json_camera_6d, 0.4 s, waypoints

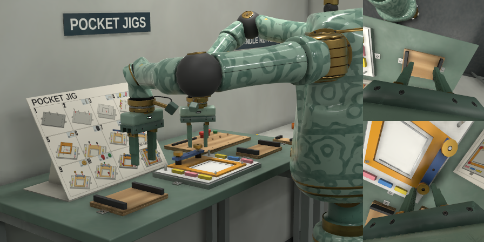R 53 72 1787, 2 98 19, -100 3 -7, 39. L -96 93 1399, 2 98 19, -63 16 -76, 50. Base. Camera 479, -2 -98 -19
{"right": {"position": [0.053, 0.072, 1.787], "rotation": [0.070, 0.190, -0.979, -0.997, 0.031, -0.066], "gripper": 0.039}, "left": {"position": [-0.096, 0.093, 1.399], "rotation": [0.775, 0.104, -0.623, -0.631, 0.159, -0.759], "gripper": 0.050}, "base": [0.000, 0.000, 0.000]}

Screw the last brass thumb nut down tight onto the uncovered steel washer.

{"right": {"position": [0.053, 0.073, 1.785], "rotation": [0.839, 0.090, -0.536, -0.543, 0.168, -0.822], "gripper": 0.039}, "left": {"position": [-0.095, 0.093, 1.399], "rotation": [0.775, 0.104, -0.623, -0.631, 0.159, -0.759], "gripper": 0.050}, "base": [0.000, 0.000, 0.000]}
